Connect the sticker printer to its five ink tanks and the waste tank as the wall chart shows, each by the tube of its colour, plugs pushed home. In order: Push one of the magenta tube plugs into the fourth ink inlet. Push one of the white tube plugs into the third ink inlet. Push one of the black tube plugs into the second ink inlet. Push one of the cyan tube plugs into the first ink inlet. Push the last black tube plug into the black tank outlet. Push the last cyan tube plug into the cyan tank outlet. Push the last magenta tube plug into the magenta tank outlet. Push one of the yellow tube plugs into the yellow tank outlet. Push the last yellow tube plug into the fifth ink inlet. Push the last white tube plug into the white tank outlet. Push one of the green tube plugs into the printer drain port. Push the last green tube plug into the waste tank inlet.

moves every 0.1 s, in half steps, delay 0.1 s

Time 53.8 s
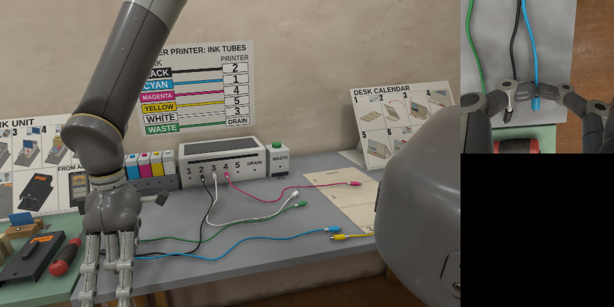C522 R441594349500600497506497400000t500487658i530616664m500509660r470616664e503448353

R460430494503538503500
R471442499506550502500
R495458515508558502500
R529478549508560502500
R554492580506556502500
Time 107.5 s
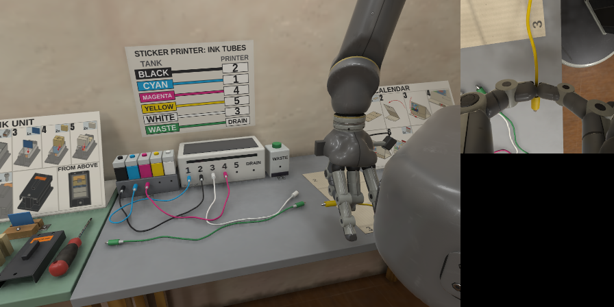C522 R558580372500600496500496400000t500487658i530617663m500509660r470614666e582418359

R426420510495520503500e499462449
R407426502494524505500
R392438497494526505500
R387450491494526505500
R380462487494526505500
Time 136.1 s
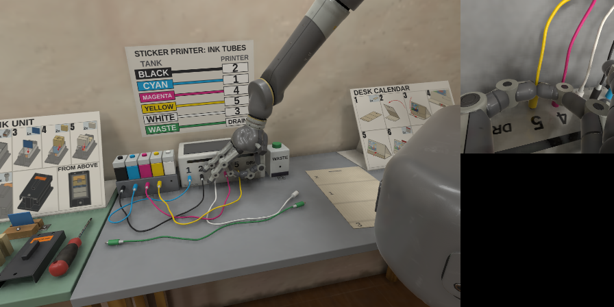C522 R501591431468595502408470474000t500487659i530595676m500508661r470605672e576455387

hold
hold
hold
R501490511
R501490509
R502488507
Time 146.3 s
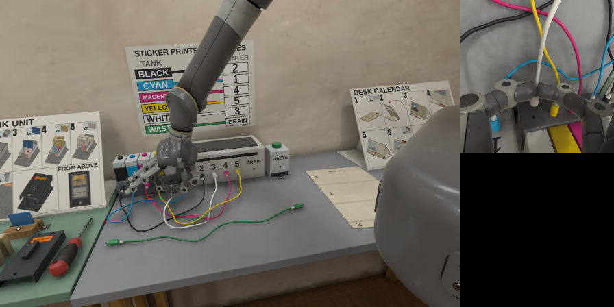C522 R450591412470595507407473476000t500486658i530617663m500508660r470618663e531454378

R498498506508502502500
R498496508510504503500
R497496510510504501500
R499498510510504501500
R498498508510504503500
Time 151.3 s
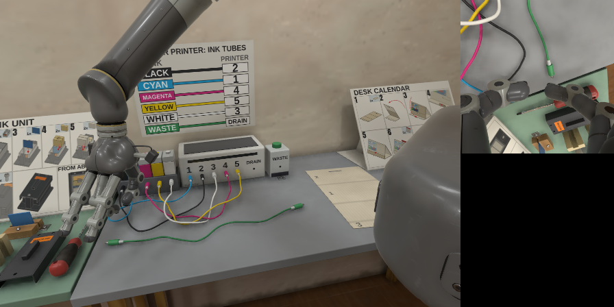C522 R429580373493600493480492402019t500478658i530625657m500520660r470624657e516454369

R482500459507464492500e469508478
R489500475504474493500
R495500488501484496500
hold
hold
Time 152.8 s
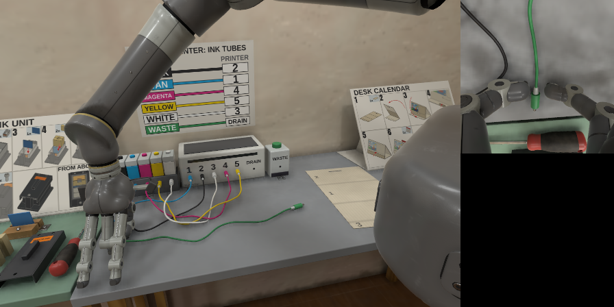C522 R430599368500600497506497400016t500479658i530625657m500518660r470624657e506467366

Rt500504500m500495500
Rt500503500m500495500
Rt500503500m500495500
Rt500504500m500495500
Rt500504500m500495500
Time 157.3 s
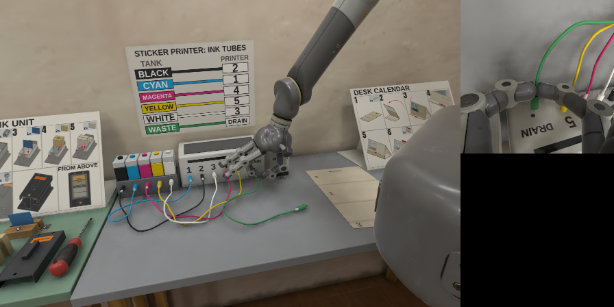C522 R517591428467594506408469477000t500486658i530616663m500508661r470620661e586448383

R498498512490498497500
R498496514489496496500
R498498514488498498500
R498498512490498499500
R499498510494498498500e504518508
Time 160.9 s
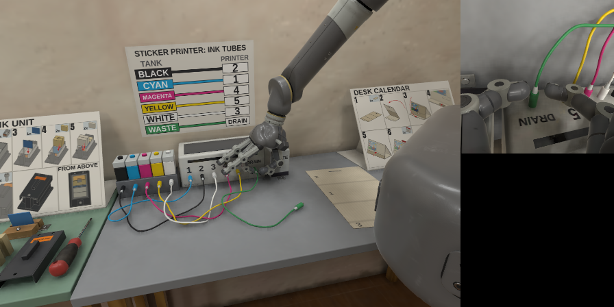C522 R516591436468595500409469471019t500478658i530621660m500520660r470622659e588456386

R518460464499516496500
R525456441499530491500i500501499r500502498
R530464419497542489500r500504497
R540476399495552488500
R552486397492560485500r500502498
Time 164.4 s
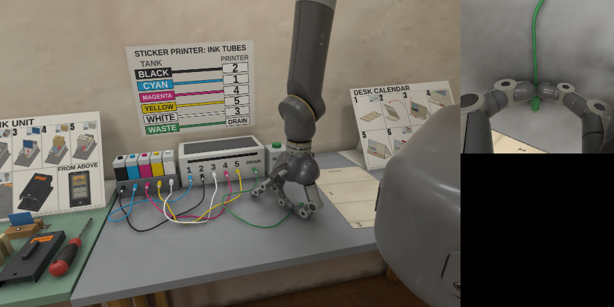C522 R537600393498600503435496576000t500485658i530622660m500509661r470625657e547434372

R500478500r500495504
R500460500502494501500
R501446503504484501500r500497502
R507440513508470502500
R511442525509458505500
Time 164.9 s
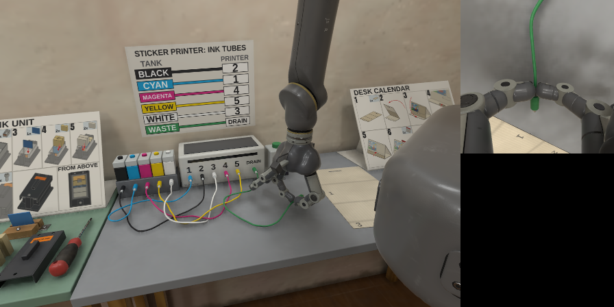C522 R537592394497600505431495572000t500485658i530621661m500508661r470619662e550427367

R511460539510450507500
R513480552512444510500
R512494562513442511500
R512500567511444512500e605532525
R509508570508446513500e614550530
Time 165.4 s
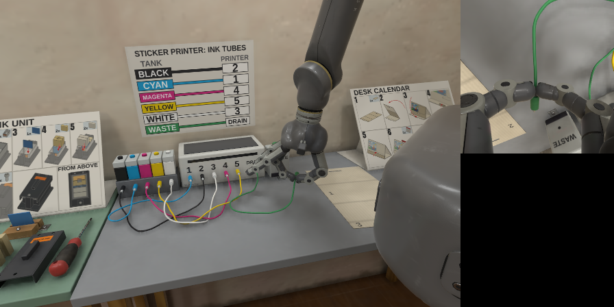C522 R540582406486598512406483530000t500485658i530621661m500508661r470617663e571423366

R506516575508446515500e623570535
R505526577508454515500
R503532570507464513500
R498530554503474509500
R494526538502484507500
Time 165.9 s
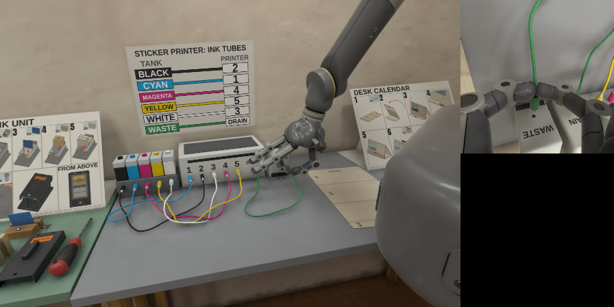C522 R541587425470595508405472484000t500485658i530621661m500508661r470617663e599442376

R496516520501492503500
R500506506
hold
hold
R499498502498502499500
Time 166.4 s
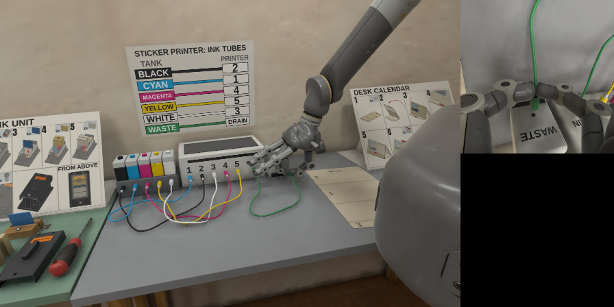C522 R540591431467594506408469476000t500485658i530621661m500508661r470617663e604450378

R498496508492502499500
R495496509488502498500
R496496511486502498500
R496494511486502498500
R497498510
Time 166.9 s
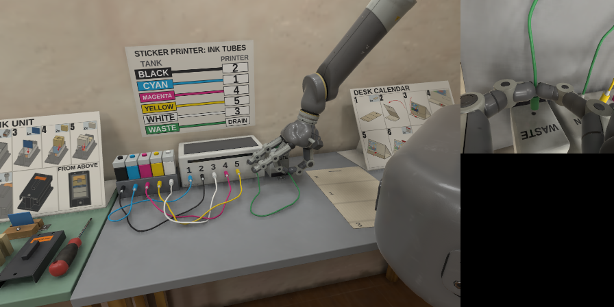C522 R539590432468595499407469480000t500485658i530621661m500508661r470617663e603452380

R498502508
R498504508
R497504510
R497504510
R497502510
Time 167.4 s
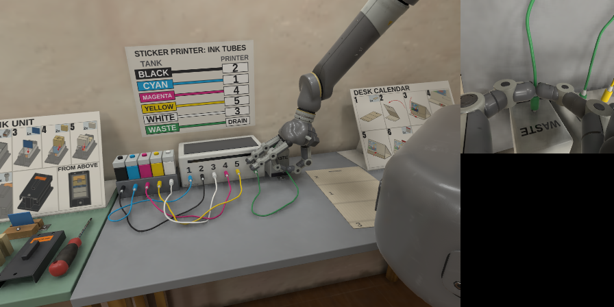C522 R539591435469595496407469481000t500485658i530621661m500508661r470617663e601455382

R497498510503496499500
R497498510506492500500
R499496510510490503500t500504497i500499501m500494496r500499501
R499496510511488504500t500505497i500498501m500493496r500498502
R498496512510488501500i500498502m500492496r500497502
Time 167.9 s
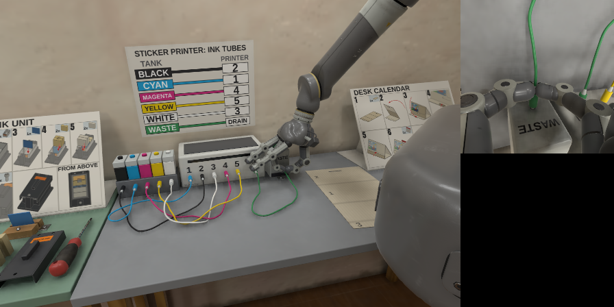C522 R538591436469595497408469476000t500485658i530621661m500507660r470617663e601455382

R496496513508490501500
R495494515506494502500t500507496i500496503m500491494r500497502
R495494517i500497502m500491494r500497502
R494494519t500508495i500497502m500490493
R493494521i500496502m500489493r500497502
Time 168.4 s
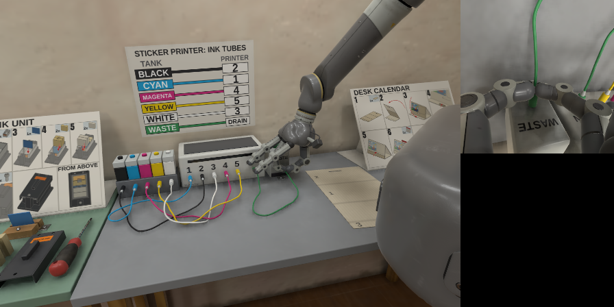C522 R539591437468595499410469469000t500485659i530616664m500507660r470613666e603456381

Rt500509495i500495503m500488492r500497502
Rt500510495i500494504m500487492r500497502
hold
Rt500511494i500496503m500485491r500497502
R496494513
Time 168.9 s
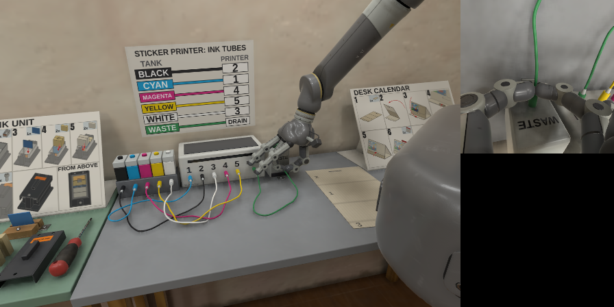C522 R538591437468595499410469469000t500485659i530609668m500507661r470609669e603456382

R498496506502500501500t500506495i500503498m500491493r500503498
R501500498t500499497i500511492m500503497r500512492
R501500496500500500500t500494499i500515488m500512499r500515489
Rt500493499i500513490m500513500r500513490
Rt500493501i500508493
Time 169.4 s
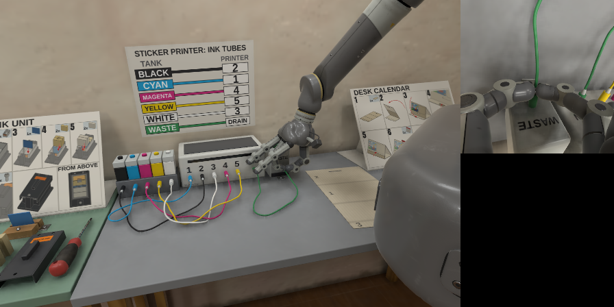C522 R538591437467595500410469469003t500484657i530616663m500510658r470617663e603455381

Ri500504497
R501498498t500499500
R504488493
R509474484
R515462473
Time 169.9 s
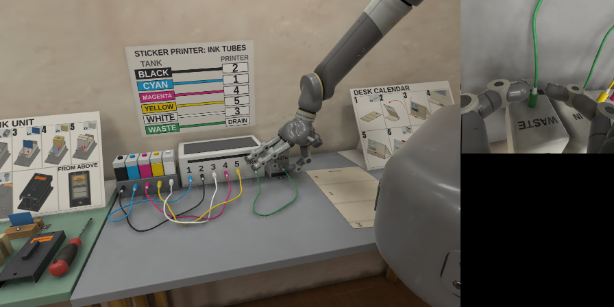C522 R539590436468595500410469469019t500478658i530625657m500520660r470624657e603454381

R517456466m500499500
R520448456
R523440448
R523434442
R521432440
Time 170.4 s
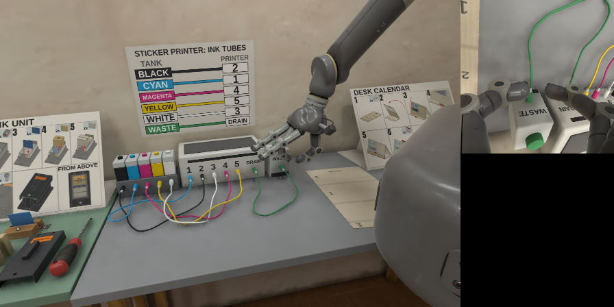C522 R544577426468595500410469469018t500478657i530625657m500519660r470624657e608440371

R521438440
R518444443
R515450452
R513458460
R510468469
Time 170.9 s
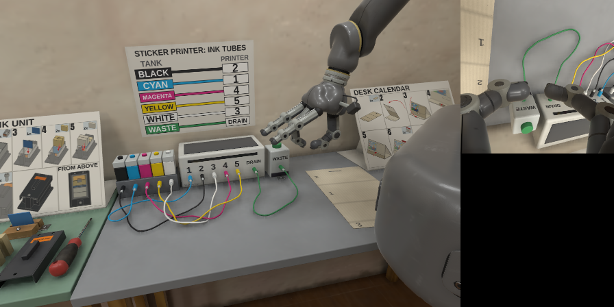C522 R550560411468595501410470469018t500478658i530625657m500519660r470624657e612424354

R507478477
R504490489
hold
R500500500
hold
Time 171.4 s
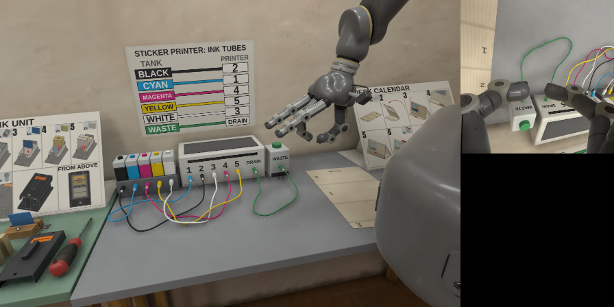C522 R551555405468595500410469469018t500478658i530625657m500519660r470624657e613420347

hold
hold
hold
hold
hold
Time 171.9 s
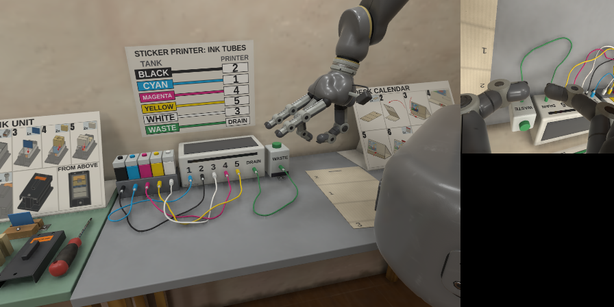C522 R551555405468595500410469469018t500478658i530625657m500519660r470624657e613420347

hold
hold
hold
hold
hold
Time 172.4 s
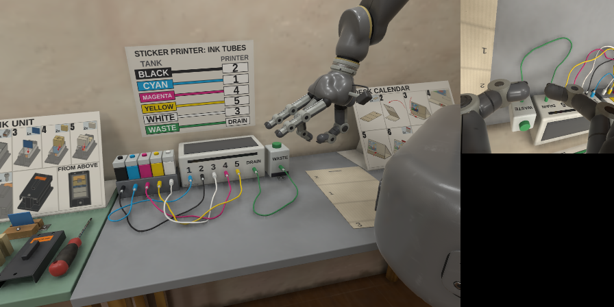C522 R551555405468595500410469469018t500478658i530625657m500519660r470624657e613420347

done
